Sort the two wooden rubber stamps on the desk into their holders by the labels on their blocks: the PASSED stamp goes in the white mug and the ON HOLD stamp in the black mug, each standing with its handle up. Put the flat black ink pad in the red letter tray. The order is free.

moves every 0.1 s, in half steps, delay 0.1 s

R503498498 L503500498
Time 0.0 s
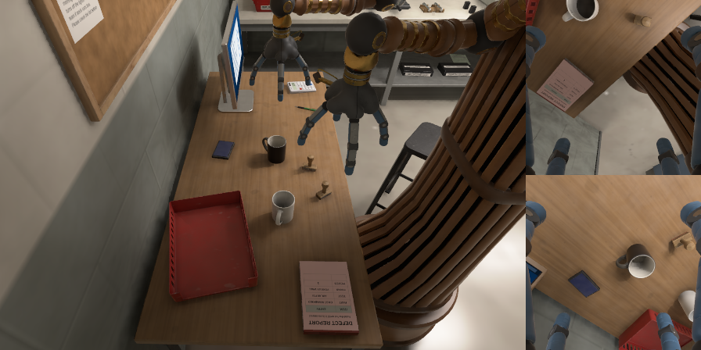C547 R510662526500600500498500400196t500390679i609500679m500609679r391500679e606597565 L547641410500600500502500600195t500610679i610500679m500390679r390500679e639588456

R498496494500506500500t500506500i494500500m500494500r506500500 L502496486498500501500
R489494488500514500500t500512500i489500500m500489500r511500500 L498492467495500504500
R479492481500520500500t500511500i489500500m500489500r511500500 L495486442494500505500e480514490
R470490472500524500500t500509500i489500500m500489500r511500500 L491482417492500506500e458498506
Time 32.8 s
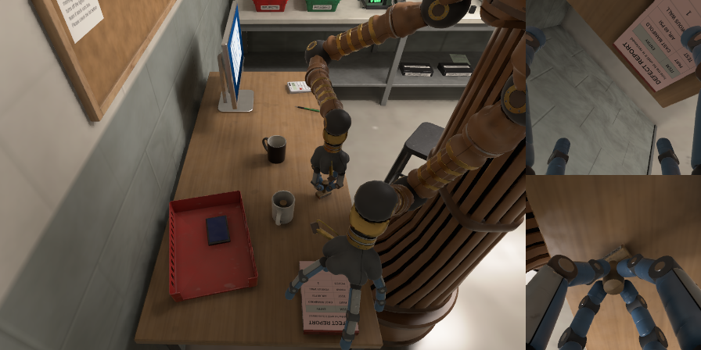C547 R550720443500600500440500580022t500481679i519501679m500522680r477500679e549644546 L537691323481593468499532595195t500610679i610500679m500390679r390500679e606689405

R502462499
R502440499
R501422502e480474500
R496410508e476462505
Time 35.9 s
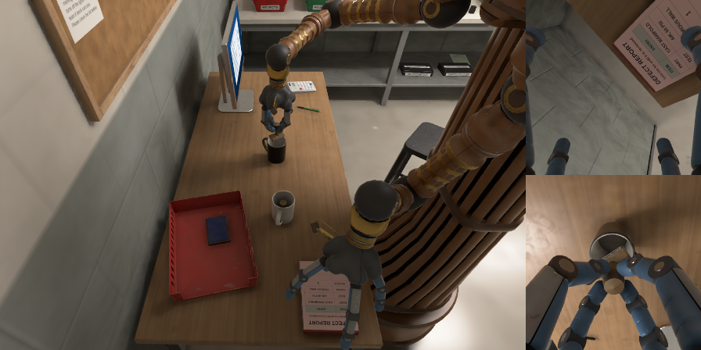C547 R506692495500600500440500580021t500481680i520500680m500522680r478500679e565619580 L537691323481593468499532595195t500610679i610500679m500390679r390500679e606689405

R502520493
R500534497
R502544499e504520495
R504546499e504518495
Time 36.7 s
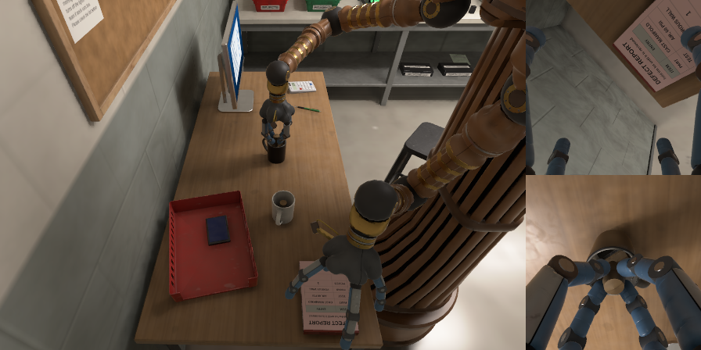C547 R507708494500600500440500580021t500481679i519500679m499522680r478500679e567626578 L537691323481593468499532595195t500610679i610500679m500390679r390500679e606689405

hold
R503500498t500504498i496499498m501493496r505501498
hold
hold
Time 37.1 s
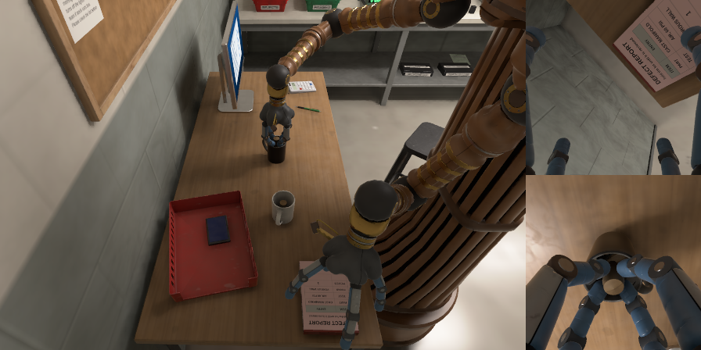C547 R507710494500600500440500580021t500481679i519500679m499522680r478500679e567627578 L537691323481593468499532595195t500610679i610500679m500390679r390500679e606689405

R502498499t500503499i497500499m501494498r504501499
Rt500501500i499500500m500498500r501500500
Rt500499500i501500500m500501500r499500500
Ri501500500
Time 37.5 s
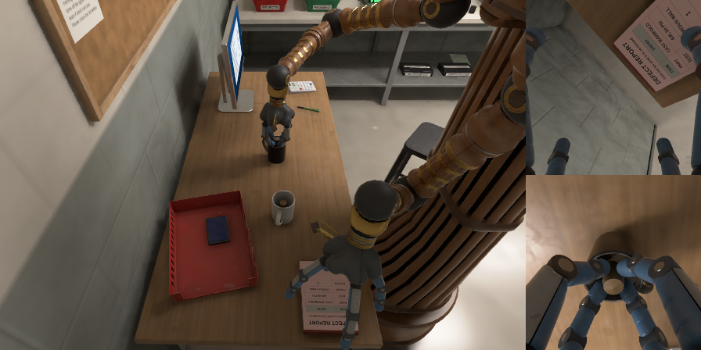C547 R507710494500600500440500580023t500480680i520500680m500522680r477500679e567627578 L537691323481593468499532595195t500610679i610500679m500390679r390500679e606689405

Rt500498499i502500499m500502499r498500499
Rt500498500i503500500m500503500r497500500
Rt500496500i505500500m500505500r495500500
Rt500497500i506500501m500506501r494500501
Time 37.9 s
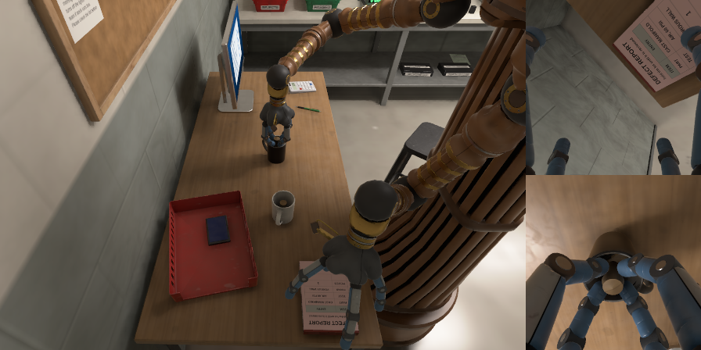C547 R507710494500600500440500580026t500478679i520500678m500523679r476500678e567627578 L537691323481593468499532595195t500610679i610500679m500390679r390500679e606689405

Rt500497500i507500501m500506501r494500501
Rm500506501
Rt500497501i506500502m500506502r494499501
Ri506500502m500507502
Rt500497501i507500503m500507503
Rr495499502
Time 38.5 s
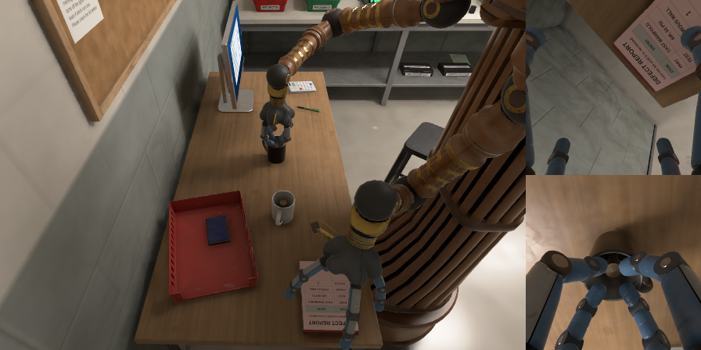C547 R507709494500600500440500580031t500476679i524501678m500526678r473500677e567627578 L537691323481593468499532595195t500610679i610500679m500390679r390500679e606689405

Rt500497501m500507503
R502500499t500492501i512499503m500511503r491499503
R502480499t500485501i519499503m500517503r483499503
R503456498t500478500i526499502m500525502r475499502
R509424498t500477499i524499500m500526499r477500500e491462512
R516400498t500485499i514500498m500515498e492452516
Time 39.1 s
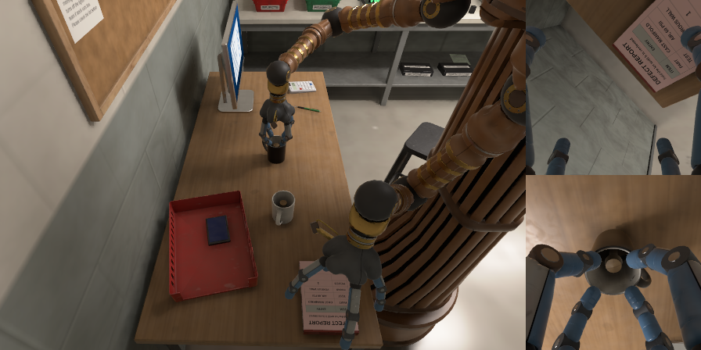C547 R507703494500600500440500580067t500458679i544500680m500544681r454499680e566622580 L537691323481593468499532595195t500610679i610500679m500390679r390500679e606690405

R528394497t500488500i511500499m500510499r488501499e496452518
R536400498t500491501i508500500m500506500r491501500e500456517
R534418500i506500500r495500500e499462513
R528442497t500497500r499500500
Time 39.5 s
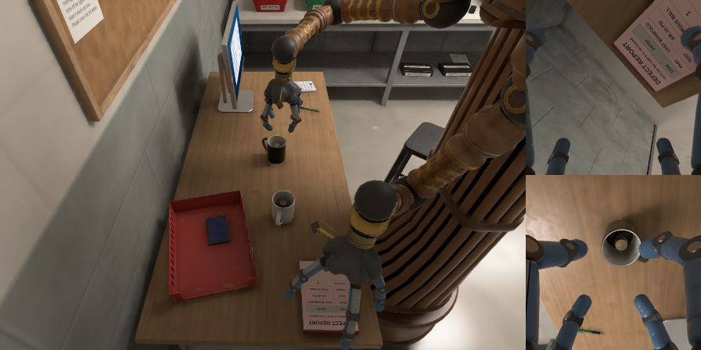C547 R512683494499600500440500580094t500443679i556500679m500557679r441500679e567615583 L537691323481593468499532595195t500610679i610500679m500390679r390500679e606690405

R515470497r501500500
hold
hold
hold
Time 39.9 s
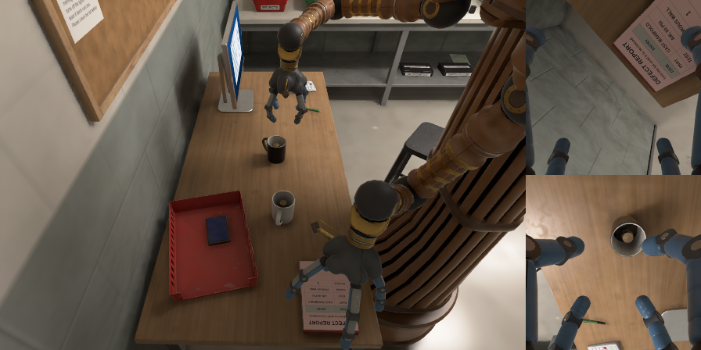C547 R515676494500600500440500580099t500440679i559500679m500559679r440500679e567611584 L537691323481593468499532595195t500610679i610500679m500390679r390500679e606690405

R503498498
hold
hold
hold
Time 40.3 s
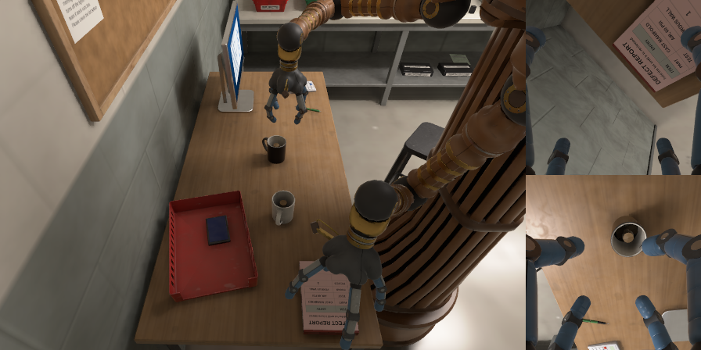C547 R515676494500600500440500580099t500440679i559500679m500559679r440500679e567611584 L537691323481593468499532595195t500610679i610500679m500390679r390500679e606690405

hold
hold
hold
hold
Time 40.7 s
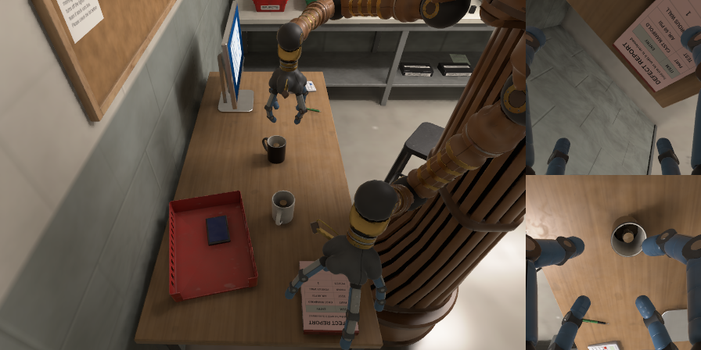C547 R515676494500600500440500580099t500440679i559500679m500559679r440500679e567611584 L537691323481593468499532595195t500610679i610500679m500390679r390500679e606690405

hold
hold
